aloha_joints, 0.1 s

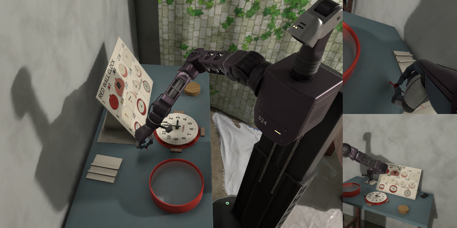R joints -22 64 -7 107 32 -40 43, 378 -376 80, -3 3 -100, 99 -16 -3, 2, tips 14 27 90, 16 46 91, 5 37 54, -8 35 49, -18 34 44. Torso joints 887. Base. Camera 756 319 1092, -42 -56 -72, -81 59 1
[-0.390, 1.119, -0.124, 1.860, 0.562, -0.690, 0.755, 0.02, 0.014, 0.027, 0.090, 0.016, 0.046, 0.091, 0.005, 0.037, 0.054, -0.008, 0.035, 0.049, -0.018, 0.034, 0.044, 0.887, 0.000, 0.000, 0.000]

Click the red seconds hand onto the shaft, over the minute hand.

[-0.708, 1.308, -0.021, 1.890, 0.632, -0.407, 0.719, 0.00, 0.016, 0.031, 0.089, 0.017, 0.042, 0.089, 0.005, 0.038, 0.054, -0.008, 0.035, 0.049, -0.018, 0.034, 0.044, 0.886, 0.000, 0.000, 0.000]
